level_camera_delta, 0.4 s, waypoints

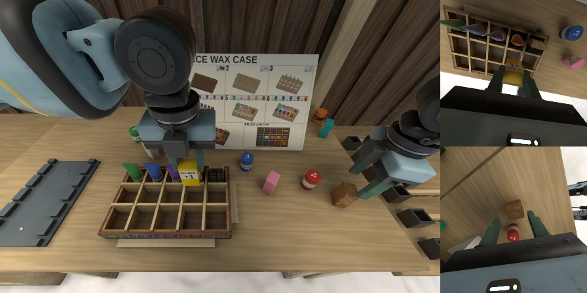R 325 325 191, 1 100 0, -29 0 -96, 57. L -64 263 193, -1 100 1, 100 1 1, 37. Base. Head 0 47. Camera 423, 0 73 68, 100 0 0

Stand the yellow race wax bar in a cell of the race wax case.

R499501500500499501500 L498544494499500500496 B500499500 E498499
